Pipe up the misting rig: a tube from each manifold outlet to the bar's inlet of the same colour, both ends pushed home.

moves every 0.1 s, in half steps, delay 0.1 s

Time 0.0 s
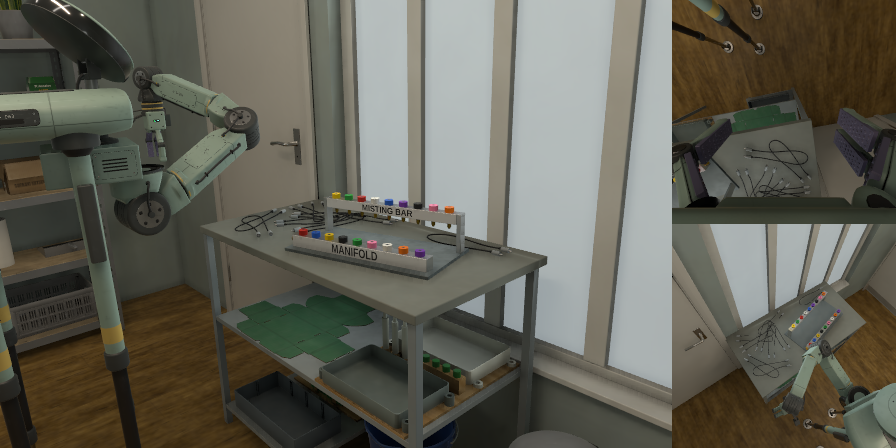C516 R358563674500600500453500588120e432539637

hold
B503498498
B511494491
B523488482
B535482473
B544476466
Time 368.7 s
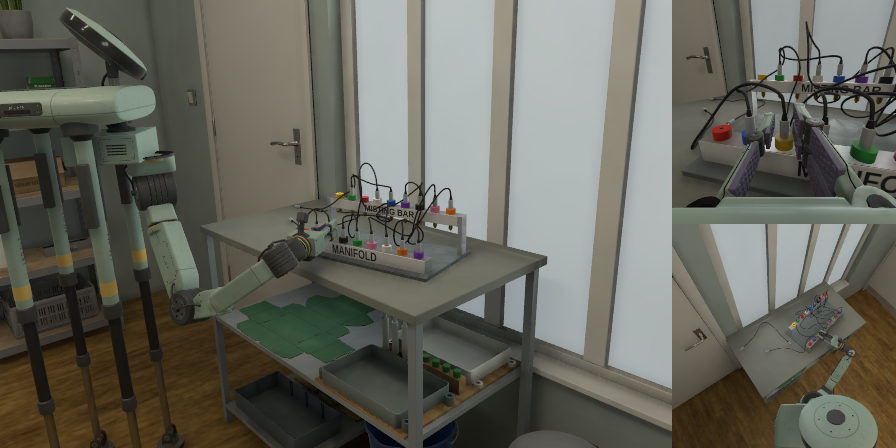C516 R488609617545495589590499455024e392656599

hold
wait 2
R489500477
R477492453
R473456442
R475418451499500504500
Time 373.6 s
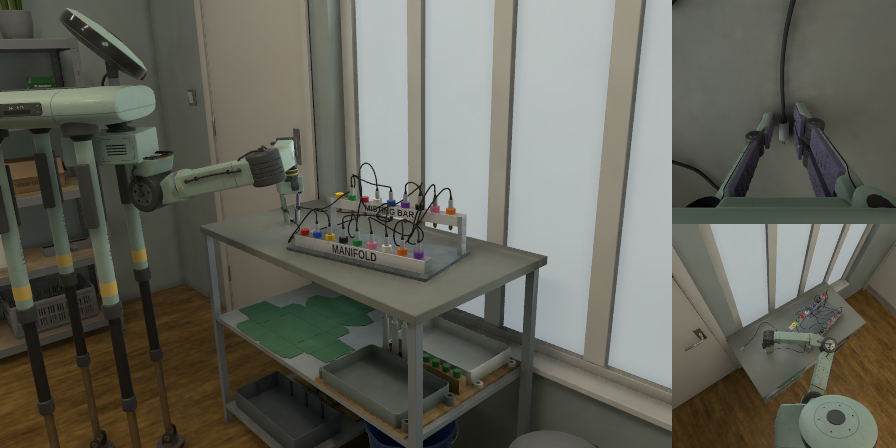C516 R455625708500600500406500466024e449564618

hold
hold
hold
hold
hold
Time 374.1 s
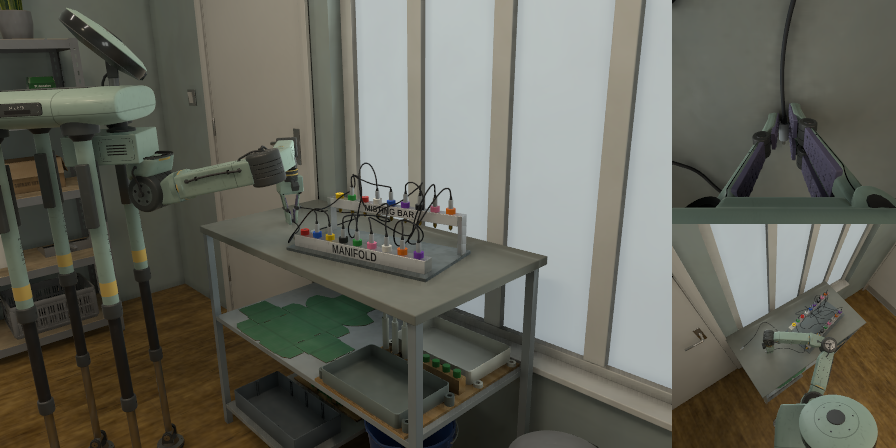C516 R455625708500600500406500466011e449564618

hold
hold
hold
hold
hold
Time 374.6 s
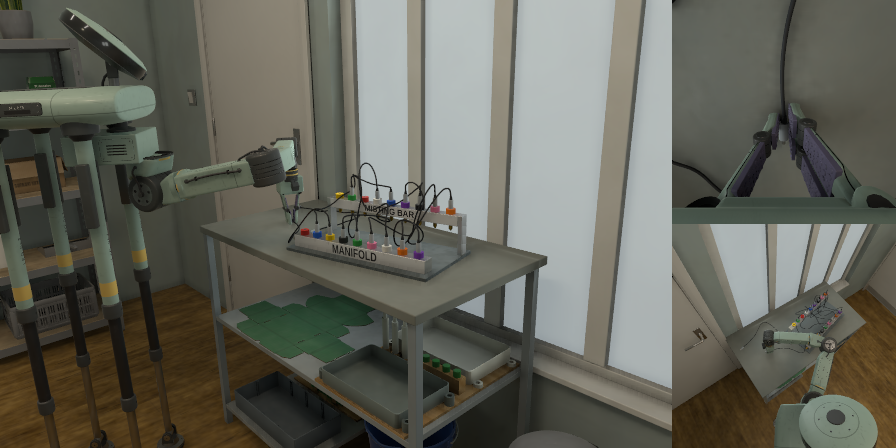C516 R455625708500600500406500466011e449564618

R502476499499496498500
R505448497496488491500
R511418488491474479500
R519400480487462470500
R528386472486456466500e474430489
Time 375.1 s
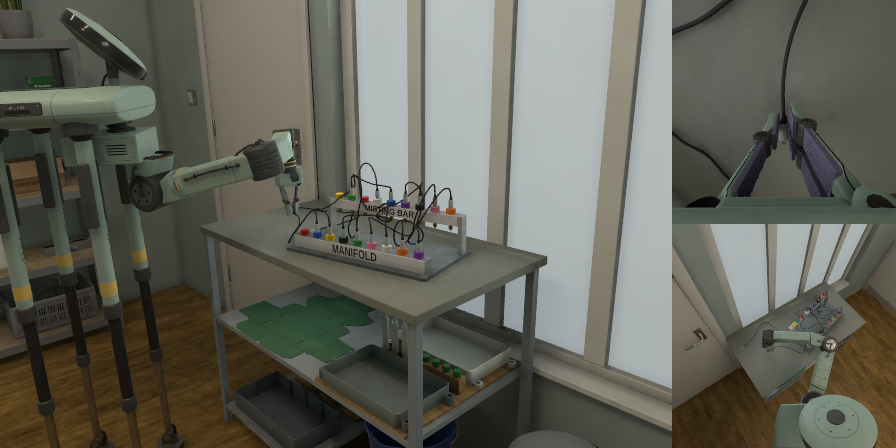C516 R457612707511599496412508453011e446553618

R531384464484452463500e469438476
R537388458483450461500
R541392452484450457500
R544402447485448453500
R545416443485446451500e456498413
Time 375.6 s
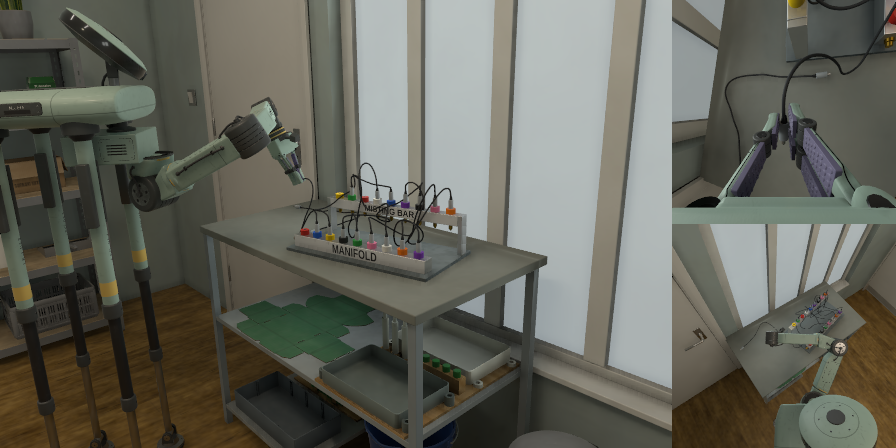C516 R465585697544590495443524421011e438541610

R548440440486444449500e470550398
R553462435487442443500e461582381
R554484431490444440500e439604363
R550496430492444438500e412626357
R548502429495444437500e389656366
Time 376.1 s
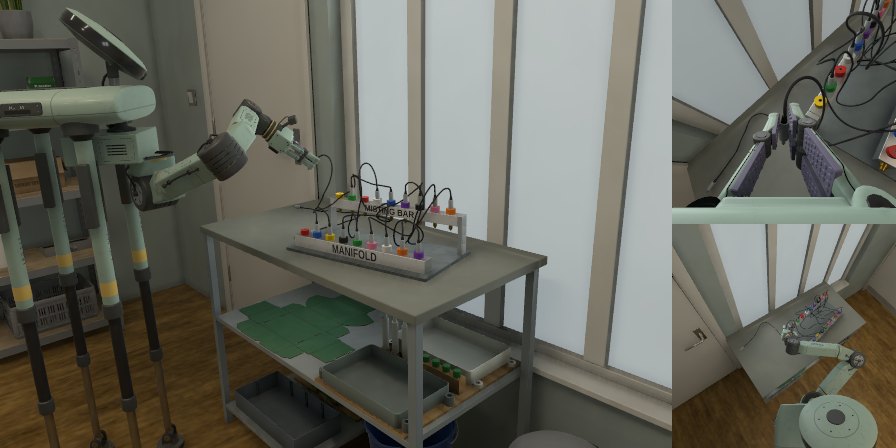C516 R478571681578559518502526403011e426554582

R545508433499448436500
R540528438504452435500
R533548450507456440500e373688463
R528562472508466452500e410660498
R526564496508478469500
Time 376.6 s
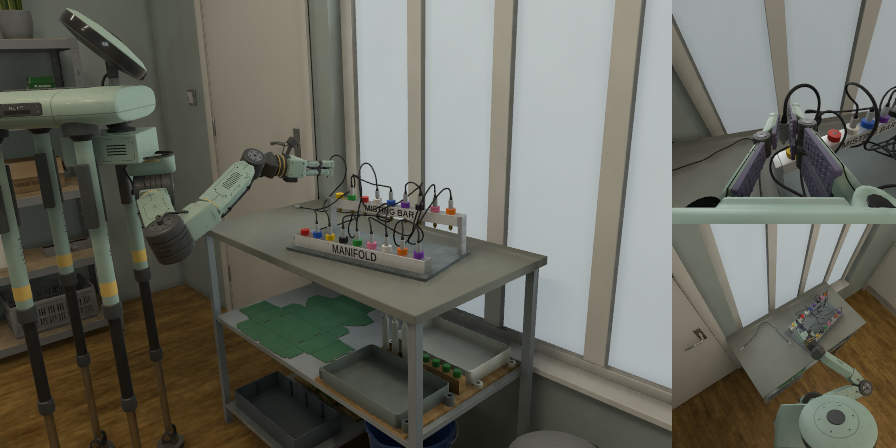C516 R489576664583512555555507417011e394599558

R525544514504490484500
R526522519
R519504515
R510500509
hold
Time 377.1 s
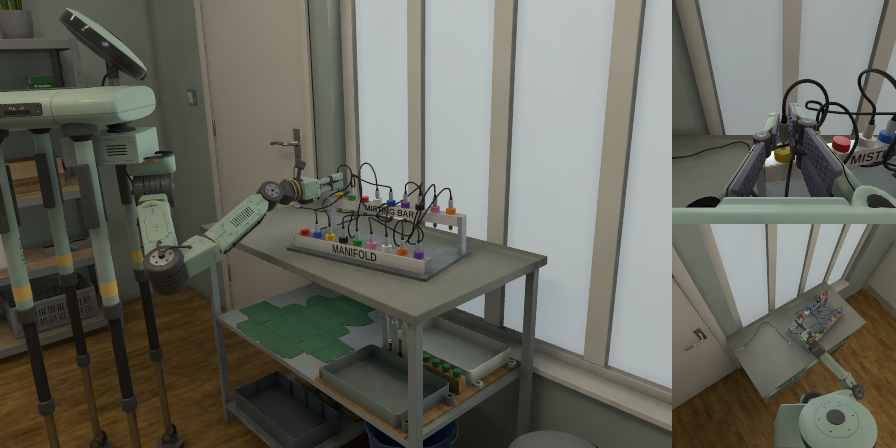C516 R495585666577497564564500423011e392615562

hold
hold
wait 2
R492502490499498498500
R485504478497498497500
R486508480
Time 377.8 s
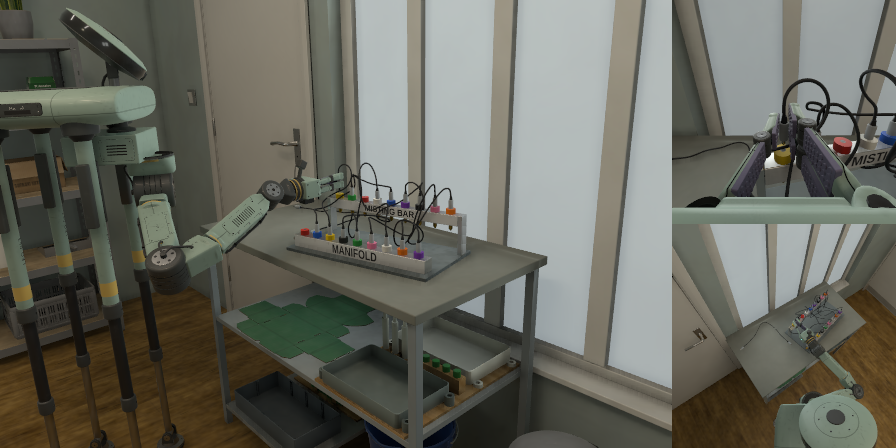C516 R495585666577497564564499423011e392615562

R495512495
R509510515
R516504529
R521502540e544546540
R522502543e549548545
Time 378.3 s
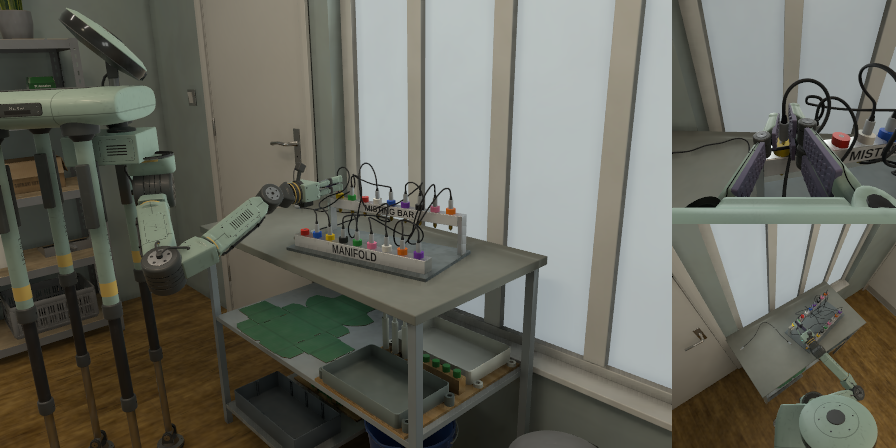C516 R495587666577498564564498423011e391616562

R516500529e532528528
R504500507e508506508
R493498486e486494490
R486498474e472486481
R486496474e472482479
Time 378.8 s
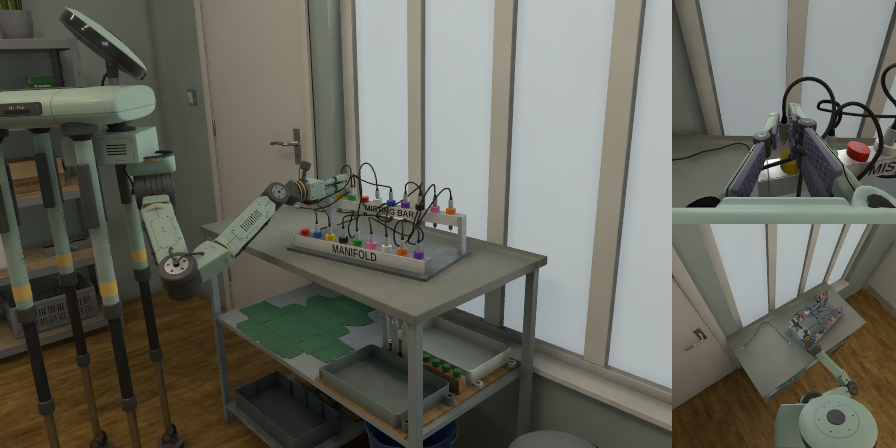C516 R498587671577498564564498423011e397622567

R488492481e480482483
R494492490e492488490
R499492498e499492496
Re502496499
hold
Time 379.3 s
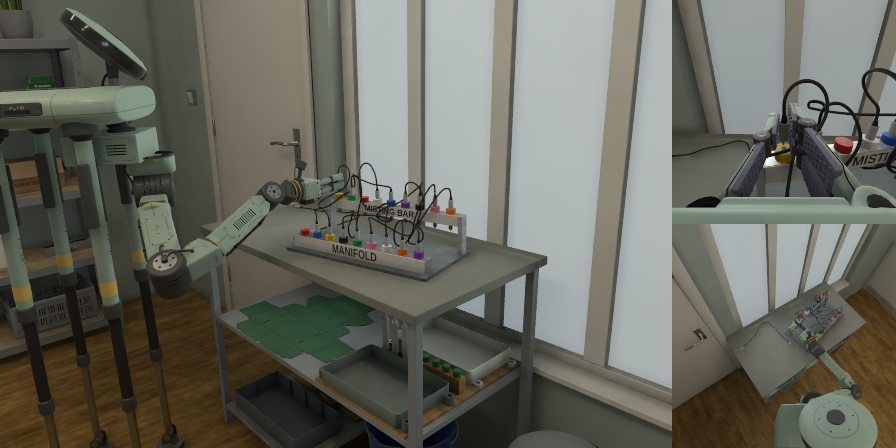C516 R495585667577498564564498423011e392618564

hold
R500498500
hold
hold
hold
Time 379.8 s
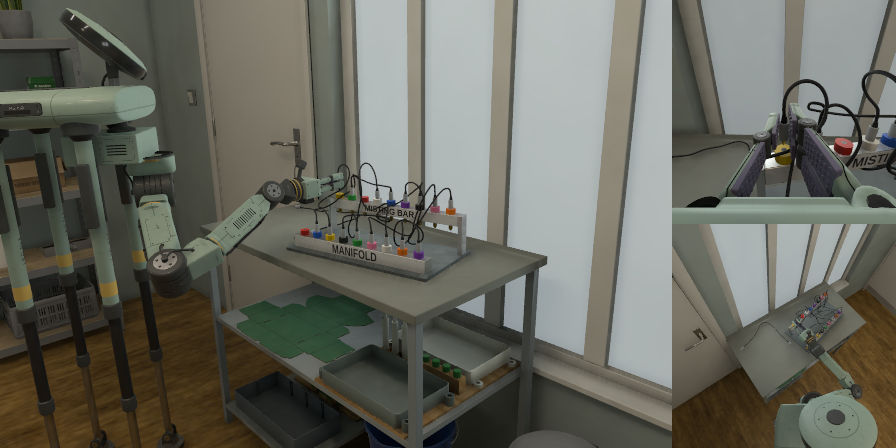C516 R495585667577498564564498423011e393618563

R507500512500500498500
R515502524
R512508519500502498500
R503512505
R493510486
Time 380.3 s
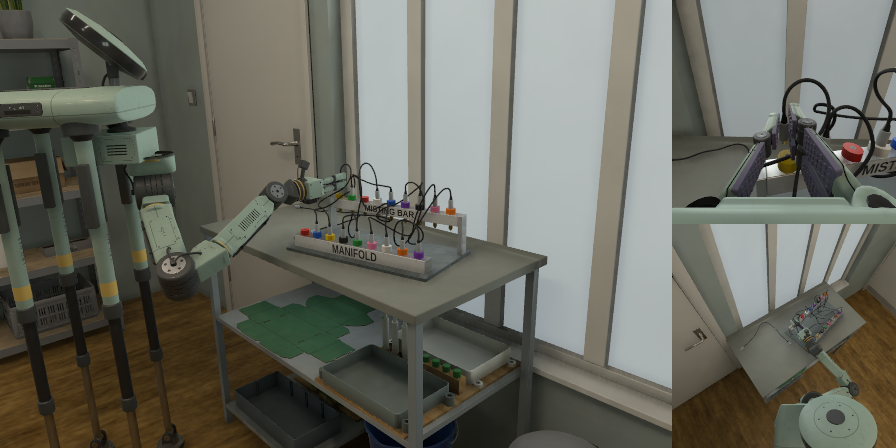C516 R497586670577496563563498423011e396622567

R484504471e465476473
R479500462e455462464
R476500457e450464467
R484500471e466478479
R496500493e491490494
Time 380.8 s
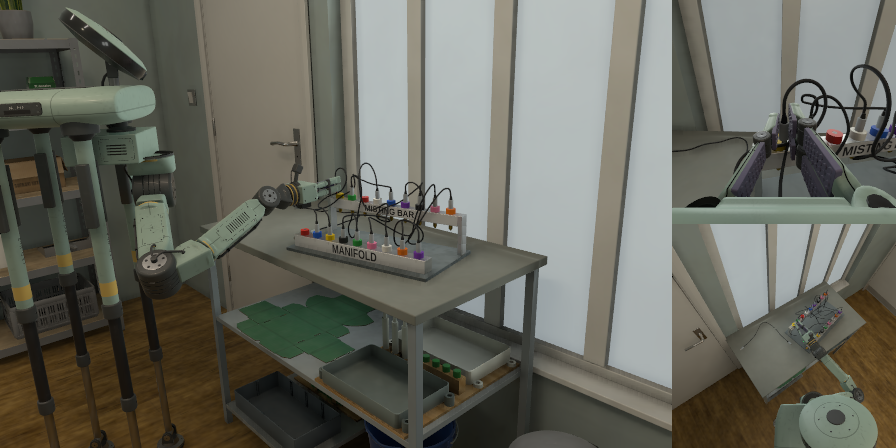C516 R492587661577496563563498423011e385616560

R507500514e517506508
R514500526e531518518
R514496526e533516518
R512492519e526510513
R506492508e515502506
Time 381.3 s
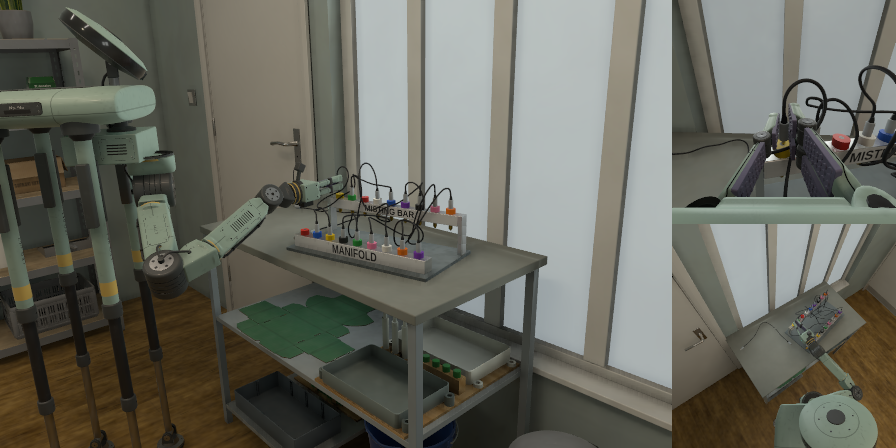C516 R495586666577497563563498423011e390618563

R501492502e506498501
R500494500e502498500
Re502500500
R500500500
hold
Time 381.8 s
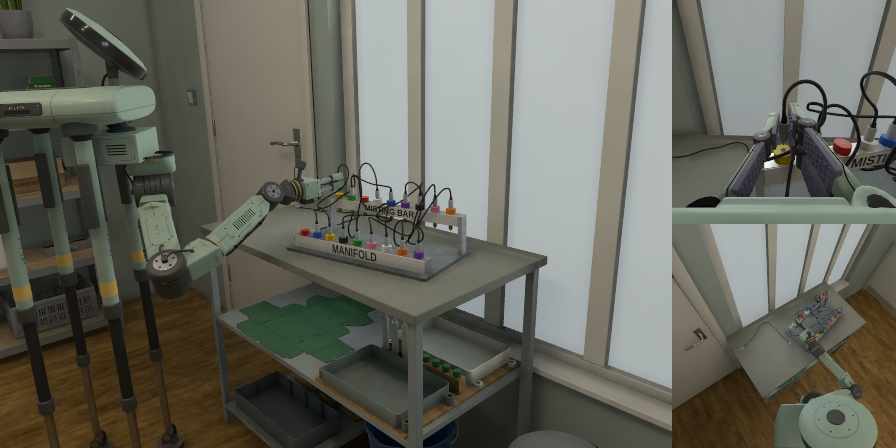C516 R495585667577496563563498423011e392618564

hold
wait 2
R507500514
R512502526
R509508521
R503512505
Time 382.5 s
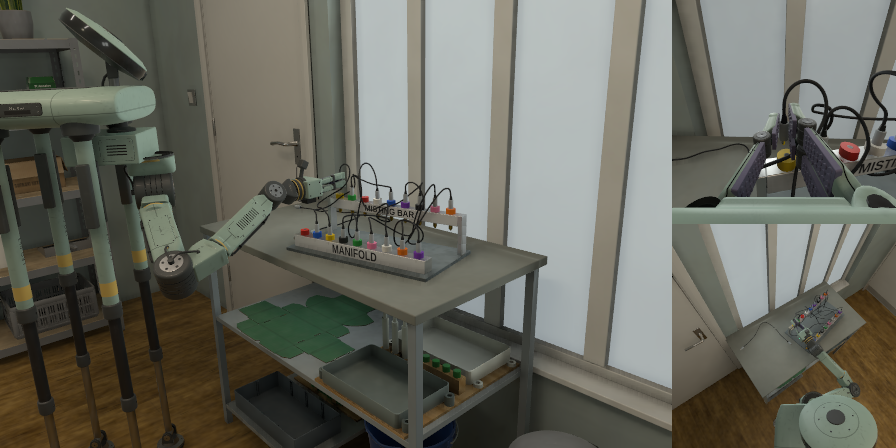C516 R497585670577497564564498423011e395620566

R493510486
R484504471
R479500462
R476500457
R484500471
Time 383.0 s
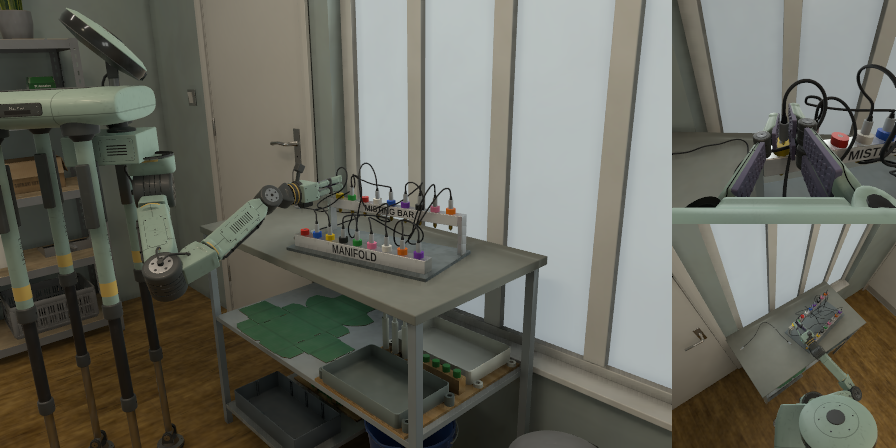C516 R493587663577496563563498422011e387618562

R496500493
R509500515
R514498526
R514496526
R510492519
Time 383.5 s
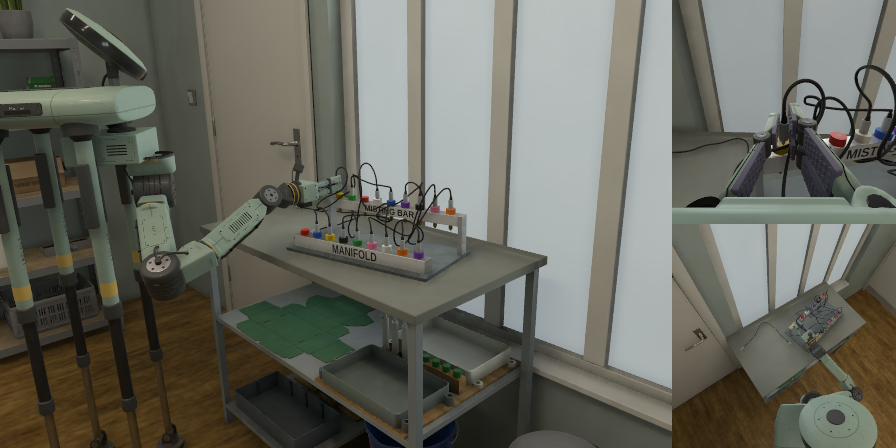C516 R494586665577497564564498423011e389619563

R506490510
R501492502
R500496500
hold
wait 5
R500504500
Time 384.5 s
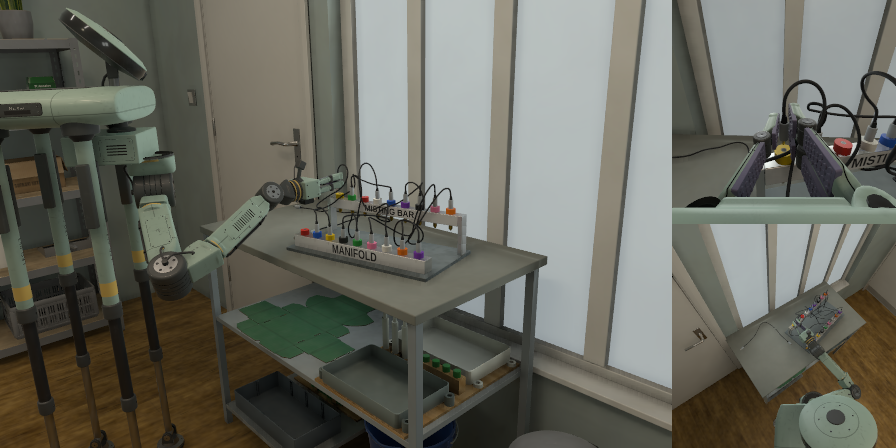C516 R495585667577496563563498423011e392620564

R500510498
R500512498
R500512500
R500516500498500501500e495494497
R502518499
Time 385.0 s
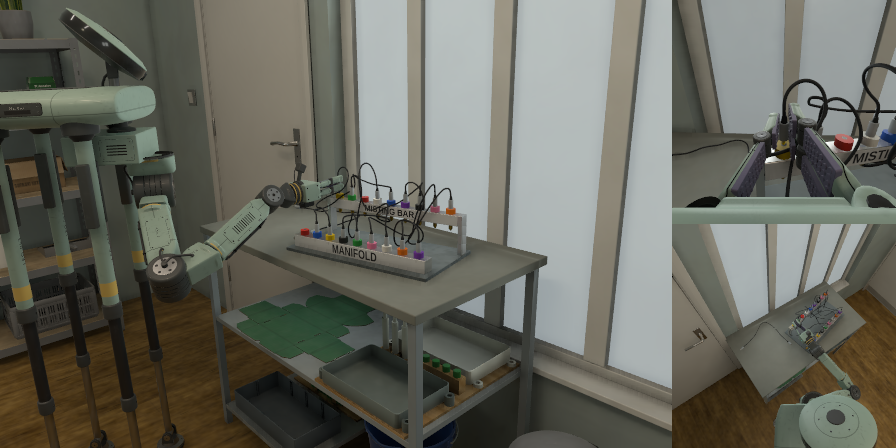C516 R495588667577496563563497423011e391621565

R502522499497500503500
R504528499496500507500
R506534499495500511500
R508538500495500513500
R508538500
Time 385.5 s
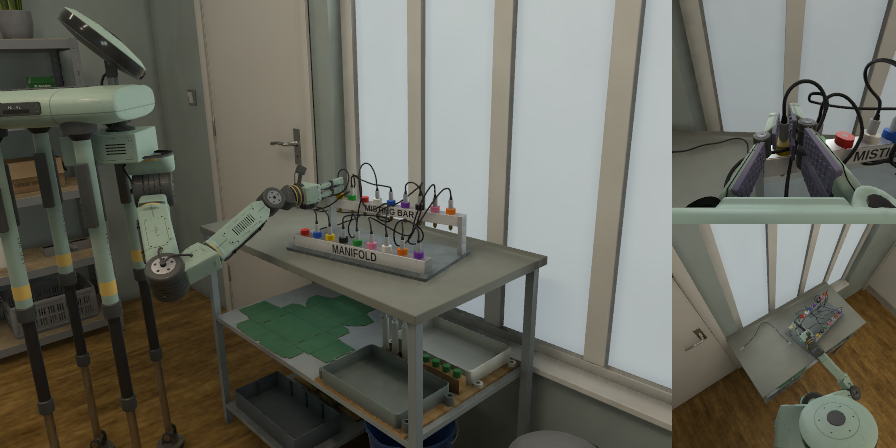C516 R495589667577496564564497423011e391621565

R506530499
R504520499497502505500
R502512499497502503500
R500504500500500500500
R498498500500500498500
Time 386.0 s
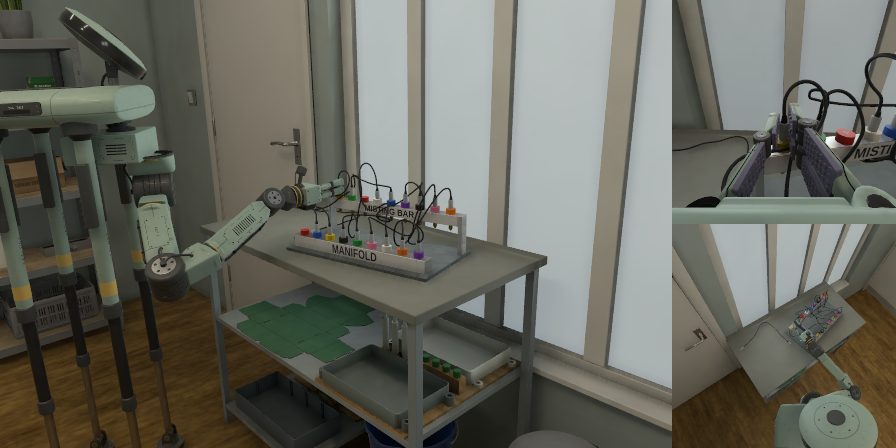C516 R495589667577497564564497423011e391621565

R498496500
hold
hold
R498496500500500498513
hold
hold
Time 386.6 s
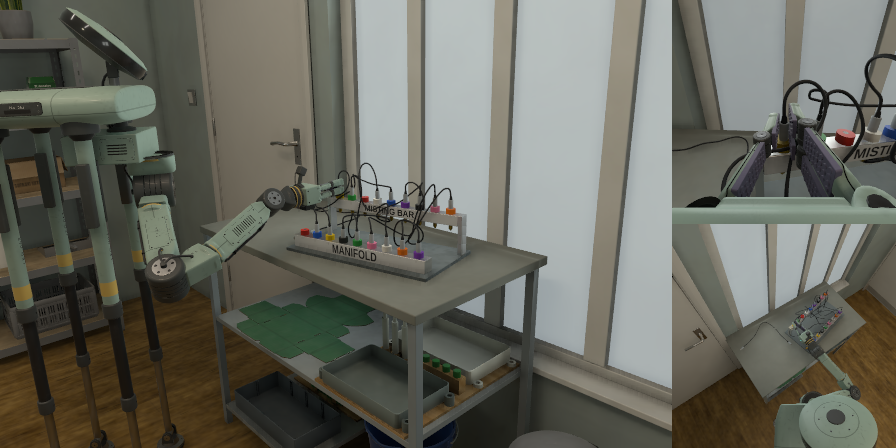C516 R495589667577496564564497423015e390622565

hold
hold
hold
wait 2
R487502486
R471502474
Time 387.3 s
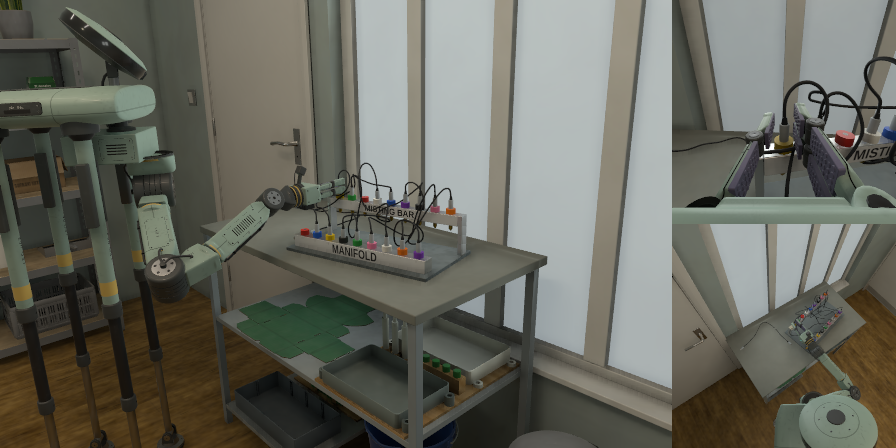C516 R495589667577496564564497423024e390622565

R454498460e434472467
R442492451e417452459
R452478437e415418452
R473468425500498502500
R508466424499494504500
